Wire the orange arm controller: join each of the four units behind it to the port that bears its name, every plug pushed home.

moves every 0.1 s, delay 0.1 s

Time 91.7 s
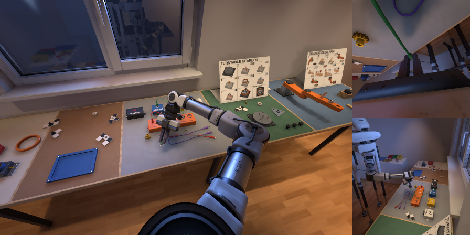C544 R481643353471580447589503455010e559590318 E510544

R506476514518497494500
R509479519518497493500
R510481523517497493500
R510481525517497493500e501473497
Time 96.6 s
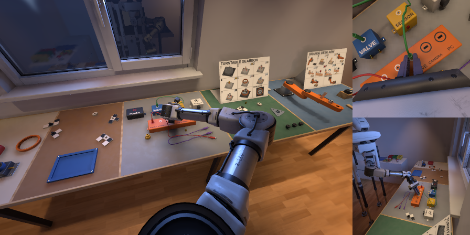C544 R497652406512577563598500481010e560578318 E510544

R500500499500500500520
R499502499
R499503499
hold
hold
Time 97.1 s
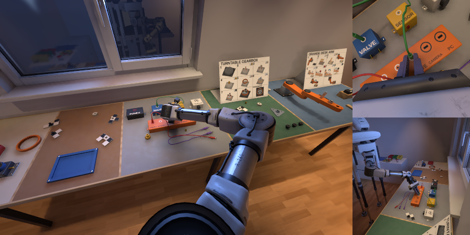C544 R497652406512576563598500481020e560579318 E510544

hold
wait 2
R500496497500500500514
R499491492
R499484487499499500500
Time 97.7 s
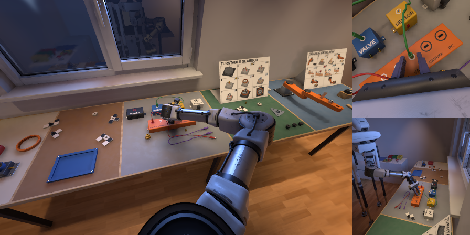C544 R497652405512577563598500482030e560578318 E510544

R499479483497498499500e507482493
R502479482495495496500e505476493
R505482483492493494500e504475493
R508485485489491493500e503476493
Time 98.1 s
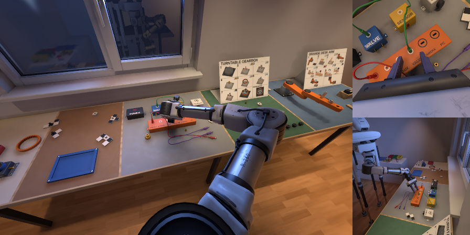C544 R497644398512579561599497486044e563571315 E510544

R510486486487490492500e501476494
R511487487487489491500e499478495
R511487487487489491500
R512488487487489491500
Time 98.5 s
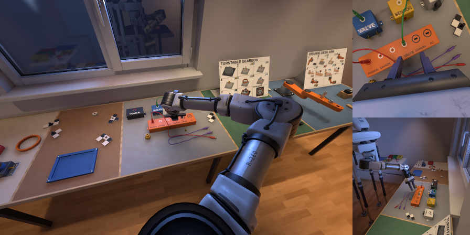C544 R501637392514587548599483502044e563561312 E510544

R513488487487489491500
R514490488487489491500
R516493489487490491500
R518497491487490491500
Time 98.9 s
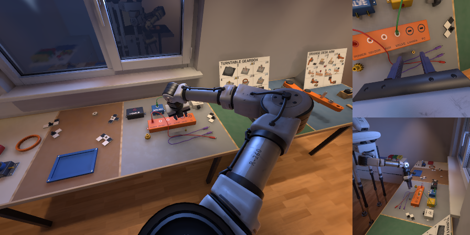C544 R507632387519592534593472523044e563554310 E510544

R520500493487489491500e497493500
R521502493487489492500e498500502
R522503493487489491500e503511502
R522503493487489491500e502512503
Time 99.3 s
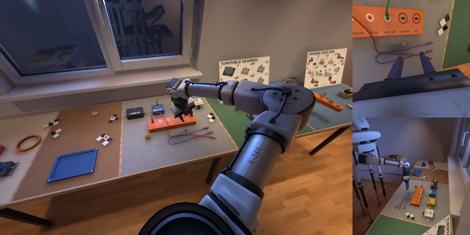C544 R515632383527594519584467543044e562553310 E510544

R522503493487489491500e498503503
R522502493487489491500e495496503
R522502494487489491500
R522502494487490491500
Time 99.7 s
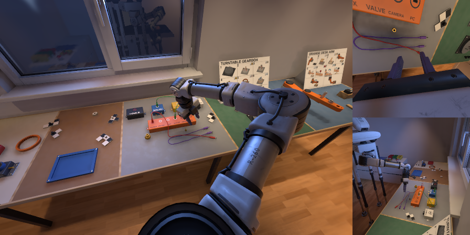C544 R525633380537593507570467563044e562555311 E510544

R522502494487489491500
R522503494488489491500
R522504495488489491500
R521506496487489491500
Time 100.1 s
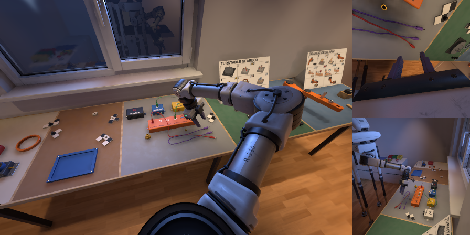C544 R534634377549587497554473579044e560555313 E510544

R520508497487489491500e492501507
R519509497487489491500
R520508498488489491500
R519509498488489491500
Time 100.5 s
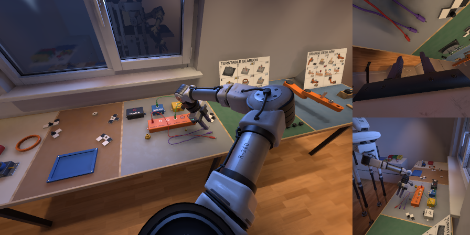C544 R544637376562578490537483592044e557555315 E510544

R518510498488490491500
R516512499490491493500
R513515500492493495500
R507516499495496496500
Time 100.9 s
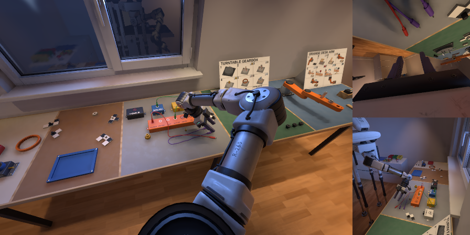C544 R551642375573568487521496598044e555559318 E510544

R503515500498498498500e496508505
R501509500e497503503
R500504500
hold
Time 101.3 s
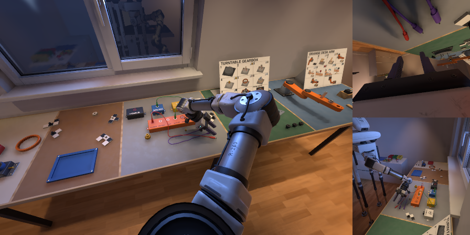C544 R554648375576564487517500599044e554562320 E510544

R500501500
hold
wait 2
R500505500500500500478
R500511499
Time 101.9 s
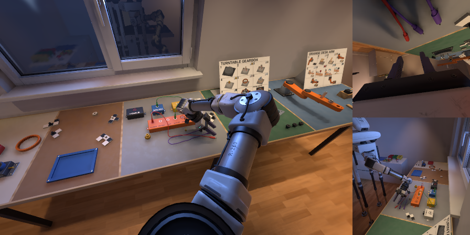C544 R554648375575564487517500599044e554562320 E510544

R499518499
R499522500
R499522500
R500519500
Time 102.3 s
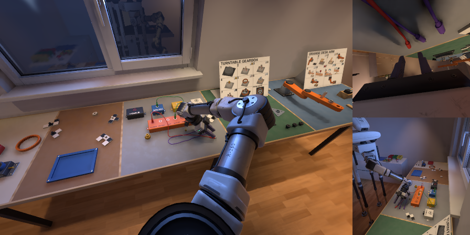C544 R553655375575564487517500599027e554567321 E510544

R500514499
R500509500e497505503
R500506500e497500502
Re499501501
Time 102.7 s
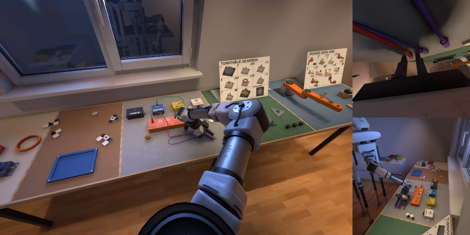C544 R553662375576564487517500599022e553572322 E510544

R500503500
hold
hold
R500502500500500500477
R500501500
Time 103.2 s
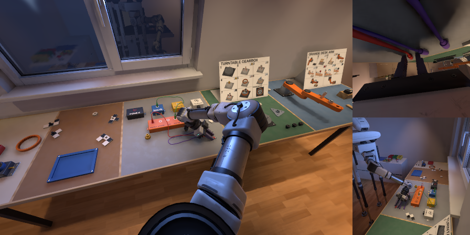C544 R553662375576564487517500599023e552572323 E510544

hold
R500501500500500501500
hold
hold
hold
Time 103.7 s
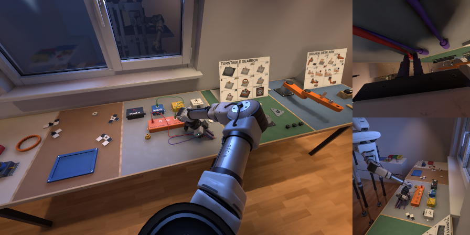C544 R553662375575564487517500599011e553572323 E510544

hold
R500496500
R500490500
R497480500501501501500
R492472499502502503500
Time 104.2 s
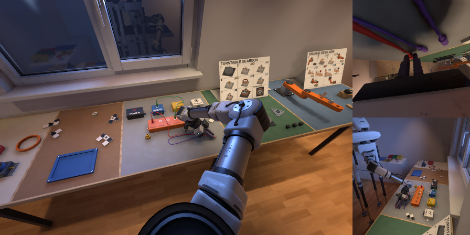C544 R553659375575565487517500599010e553571322 E510544

R484466499505504506500e504474492
R476463500507505509500
R469461501508507511500
R465462501509508512500
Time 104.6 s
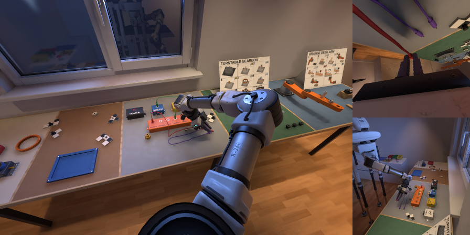C544 R545644375567573489523494597010e555560319 E510544

R461467503510508513500e501482493
R457471506510508513500e497486497
R452476509510508513500e494493502
R449480511510508513500e492497505
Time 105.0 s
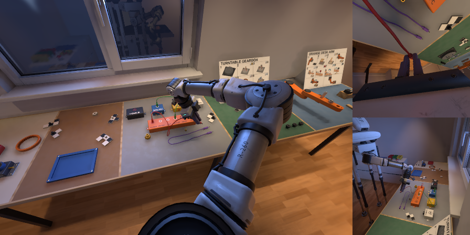C544 R527630376551586493536485592010e556553316 E510544

R448482511510508513500e490497506
R448482512510507513500e490498506
R449482512510507513500e489497506
R449482512510508514500e488498507
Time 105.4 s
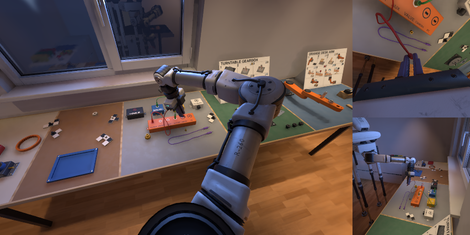C544 R504621381533594502550481584010e551551318 E510544

R448482513511508514500e488499507
R449485515511507513500e487503509
R450492519510507513500e484506511
R451499524510508513500e482508512
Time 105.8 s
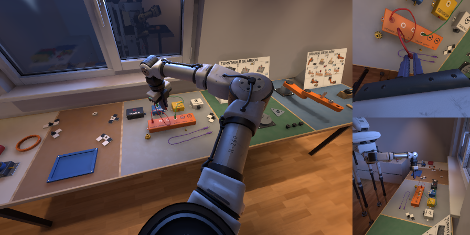C544 R482614387514598514563480575010e546551322 E510544

R452504528511508513500e481511513
R453509530511507513500e480515514
R454511531511507513500e479518514
R454511532511508514500e478518513
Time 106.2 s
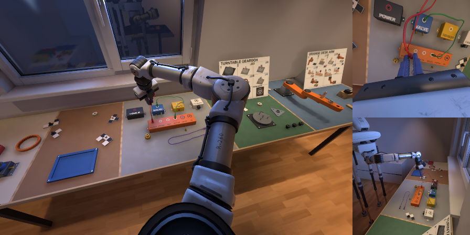C544 R461617399498596528575483564010e536556328 E510544

R454511532511508514500e476517512
R455511532511507513500e475518511
R458515532512507513500e476520510
R463520531512507513500
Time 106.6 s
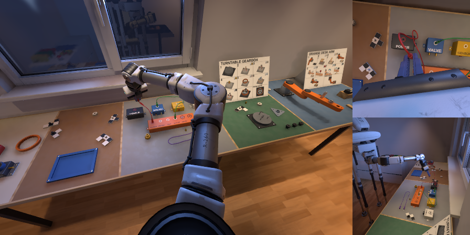C544 R441621412483589543585491552010e525564333 E510544

R471528528510507512500
R478533524508506510500
R487535517506504507500e489523503
R494533510505502504500
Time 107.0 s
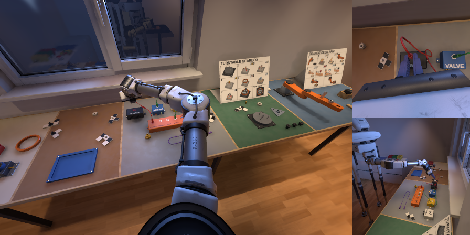C544 R429634423474579556590499543010e516575336 E510544

R498526504
R500518501
R501511500
R501505500
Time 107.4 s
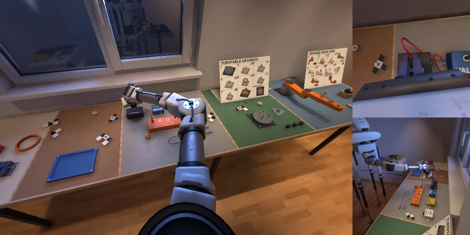C544 R427643425473576559591500542010e515581337 E510544

hold
hold
hold
R500503500
R501505499
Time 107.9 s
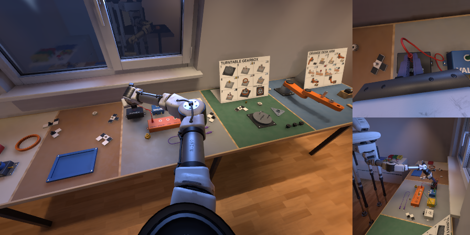C544 R428644425473576559591500542010e514582337 E510544

R501507499
R501508499
R501508500
R501507500
